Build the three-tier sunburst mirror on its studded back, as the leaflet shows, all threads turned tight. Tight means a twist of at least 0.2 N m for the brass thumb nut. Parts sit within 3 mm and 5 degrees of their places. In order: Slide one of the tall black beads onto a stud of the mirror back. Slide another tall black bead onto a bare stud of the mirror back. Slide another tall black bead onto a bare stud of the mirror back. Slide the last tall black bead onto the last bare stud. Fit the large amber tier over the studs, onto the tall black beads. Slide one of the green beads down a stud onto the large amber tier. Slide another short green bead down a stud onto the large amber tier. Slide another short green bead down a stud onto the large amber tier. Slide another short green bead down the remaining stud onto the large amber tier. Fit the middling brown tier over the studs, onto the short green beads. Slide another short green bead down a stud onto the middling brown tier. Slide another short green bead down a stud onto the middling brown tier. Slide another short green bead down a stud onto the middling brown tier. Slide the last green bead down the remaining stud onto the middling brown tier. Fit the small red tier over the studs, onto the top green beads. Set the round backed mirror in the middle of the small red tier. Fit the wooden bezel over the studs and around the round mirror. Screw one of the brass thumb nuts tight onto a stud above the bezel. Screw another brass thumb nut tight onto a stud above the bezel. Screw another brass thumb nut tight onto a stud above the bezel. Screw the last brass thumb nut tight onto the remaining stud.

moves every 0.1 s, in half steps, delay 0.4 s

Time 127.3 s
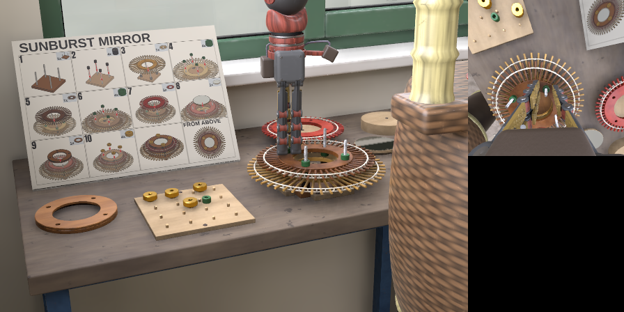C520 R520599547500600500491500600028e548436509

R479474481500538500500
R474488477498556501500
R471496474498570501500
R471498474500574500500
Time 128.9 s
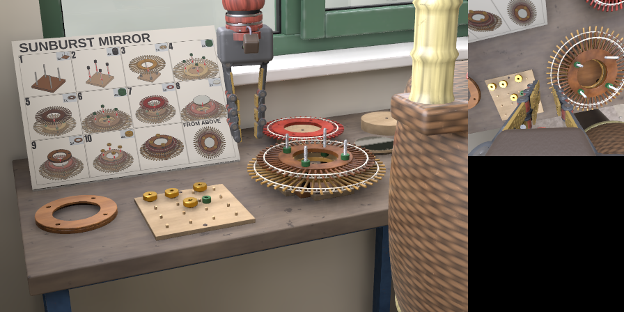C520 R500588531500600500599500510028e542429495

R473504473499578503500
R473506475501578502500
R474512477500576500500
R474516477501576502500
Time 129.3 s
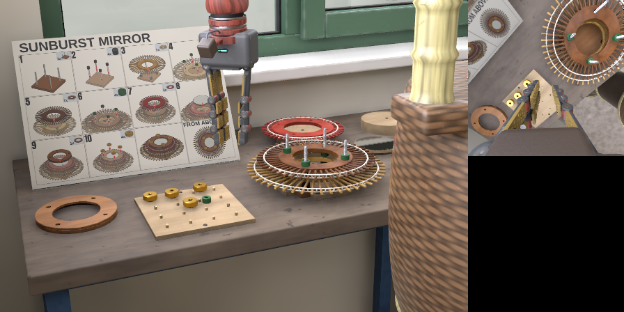C520 R493588525501600500590499457028e538429492

R476520478501576502500
R481524481501574502500
R484528484500564500500
R488532487501548502500
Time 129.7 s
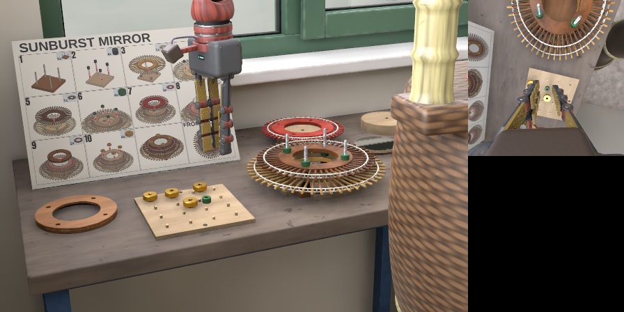C520 R487591520501600500554500416028e533431490

R491540490501528502500
R495544491499512503500
R500542494
R501532497
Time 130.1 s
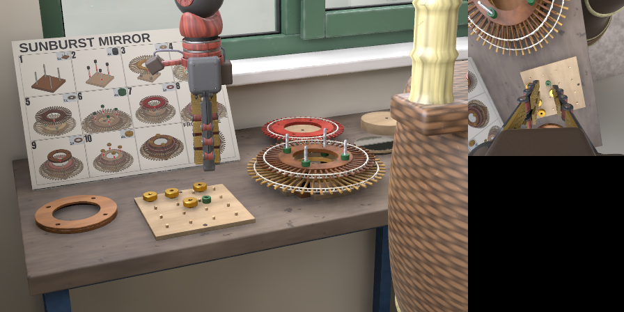C520 R483597517501600500508500400028e529436489

R502516499
hold
hold
hold
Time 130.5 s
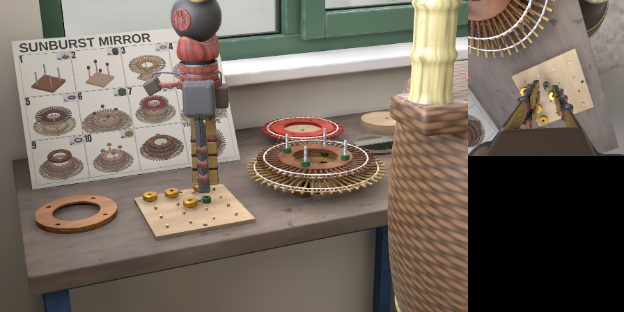C520 R481606516500600500499500400028e524443490

hold
R501500497
R501502497
R501504497
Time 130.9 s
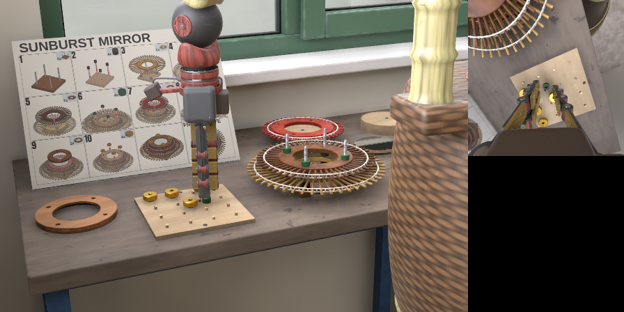C520 R481608516500600500499500400028e523445491

R502504499
R502504499
R502504499
R502504499
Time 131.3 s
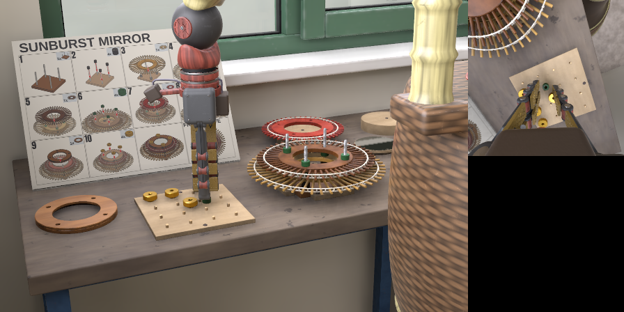C520 R481609516500600500499500400028e523445491

R502506499
hold
hold
hold
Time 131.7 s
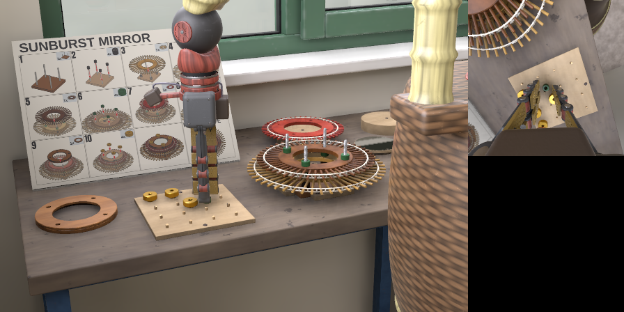C520 R481610516500600500499500400028e522446492

R503496497
hold
hold
R502496499502500499481
hold
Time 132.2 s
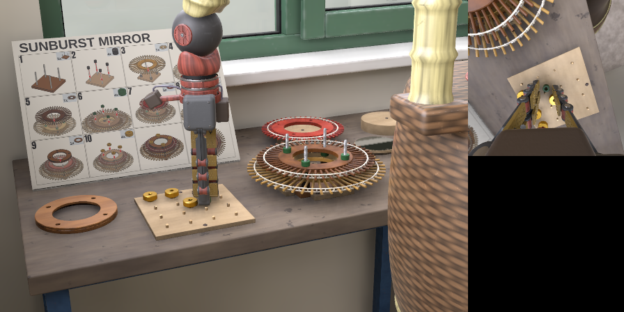C520 R481611516500600500499500400028e522447492

R502496499500500500500
hold
hold
hold
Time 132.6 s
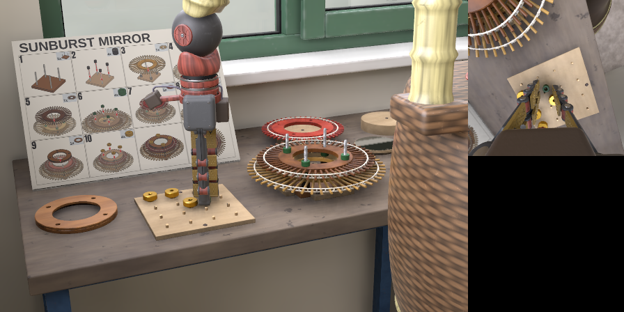C520 R481611516500600500499500400028e522447492

hold
hold
R501490497500500500504
R503480497
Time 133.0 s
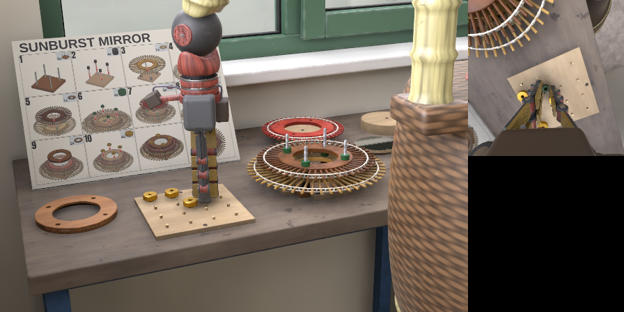C520 R481611516500600500499500400014e522447492

R502460499
R502440499
R508420504
R519408509
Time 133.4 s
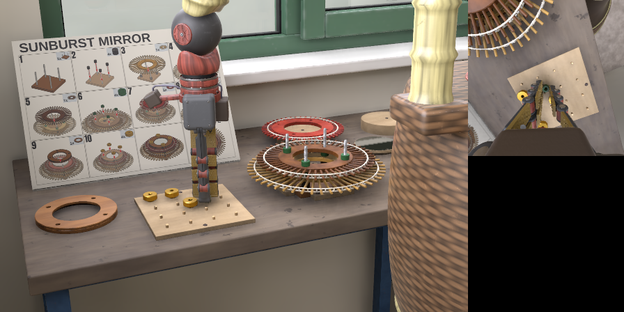C520 R481610516500600500499500400014e522447492

R538410521
R560426538
R579452551
R587476556
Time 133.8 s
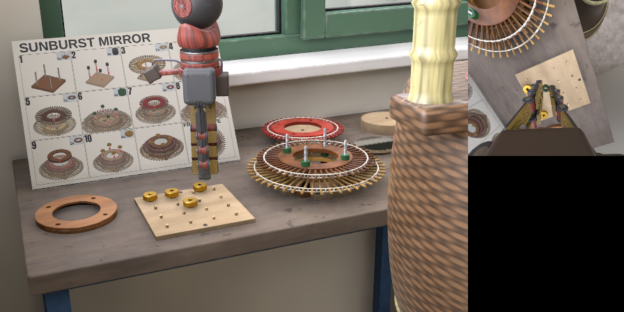C520 R482598516500600500499500400014e526439489

R592492559
R592498559
R594498558
R594496558
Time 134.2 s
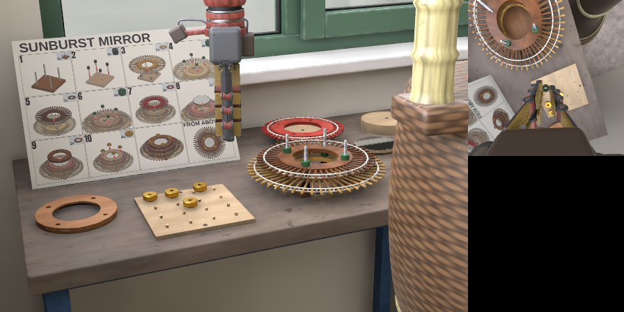C520 R495585524499600500499500400014e539427489

R594498558
R594498558
R591502557
R584506553
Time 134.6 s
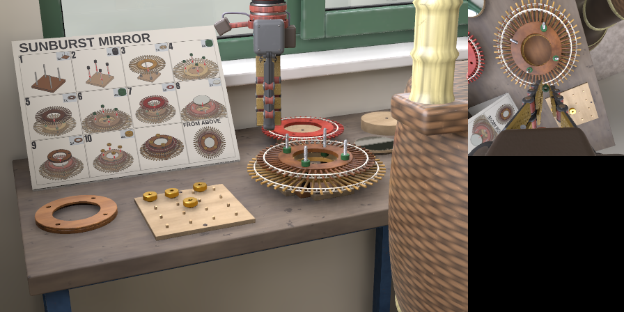C520 R513584537499600499499499400014e549425496

R565516540
R536526522
R515524508
R504512499
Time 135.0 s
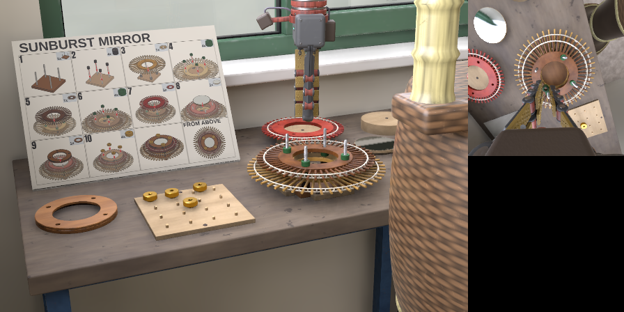C520 R531585549499600499499499400014e559425503

hold
hold
hold
hold
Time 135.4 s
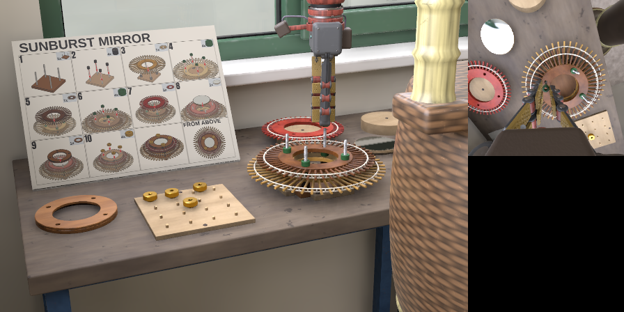C520 R538589554500600500499500400014e562428508

R502500499
R502504499
R501506497
R501506497
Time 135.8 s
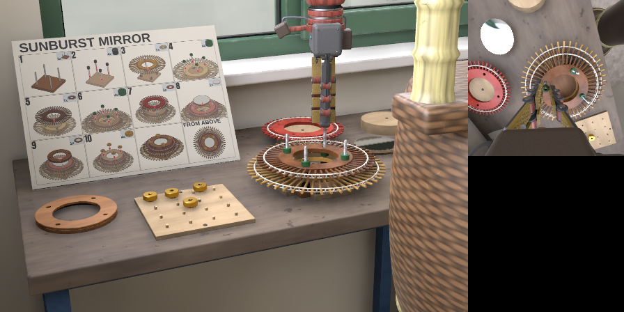C520 R538589553500600500499500400014e562428508

R502504499
R502504499
hold
hold
